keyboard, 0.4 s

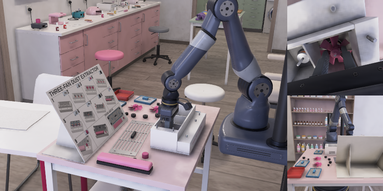R 115 663 1330, 0 100 0, -35 0 -94, 31. Base. Camera 718, 1 35 94, 100 -2 0

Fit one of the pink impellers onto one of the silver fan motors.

> r17 z3
